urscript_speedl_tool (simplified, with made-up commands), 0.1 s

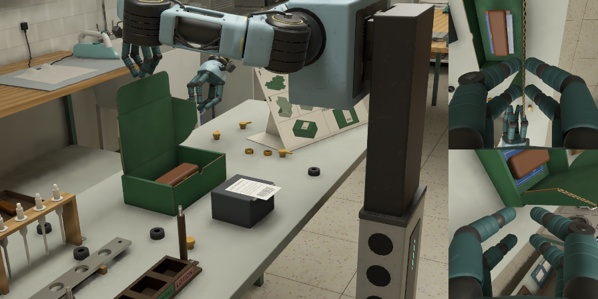R -88 477 1621, -38 71 -60, -66 -66 -36, 15, tips 19 -15 131, 19 15 131, -19 16 131, -19 -15 131. L -223 335 1454, 0 100 0, -85 0 53, 3, tips 19 9 131, 19 -10 131, -19 -10 131, -19 10 131. Base. Camera 662, -1 36 93, 100 4 0

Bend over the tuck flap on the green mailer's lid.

right: speedl(in_tool([0.000, 0.000, 0.000, 0.00, 0.00, 0.00]), a=5)
right: rq_move(222)
right: set_thumb([0.000, 0.000, 0.000])
right: set_index([0.000, 0.000, 0.000])
right: set_middle([0.000, 0.000, 0.000])
right: set_ring([0.000, 0.000, 0.000])
left: speedl(in_tool([-0.001, -0.031, 0.019, 0.00, 0.00, 0.00]), a=5)
left: rq_move(255)
left: set_thumb([0.000, -0.009, 0.000])
left: set_index([0.000, 0.013, 0.000])
left: set_middle([0.000, 0.014, 0.000])
left: set_ring([0.000, -0.013, 0.000])
set_base([0.000, 0.000, 0.00])
